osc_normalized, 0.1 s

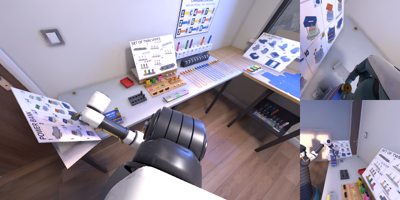R 433 -316 103, 0 -1 -100, 91 -41 1, 7, tips 15 30 125, 18 60 125, 6 44 69, -10 42 61, -22 41 56. Base. Head -69 47. Camera 37 -79 647, 22 -63 -74, -93 -36 3

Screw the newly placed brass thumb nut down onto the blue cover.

[0.000, 0.000, 0.000, 0.000, 0.000, 0.000, 0.88, -0.013, -0.063, 0.017, -0.013, 0.063, 0.018, 0.000, 0.000, 0.000, 0.000, 0.000, 0.000, 0.000, 0.000, 0.000, 0.000, 0.000, 0.000, 0.000, 0.000]
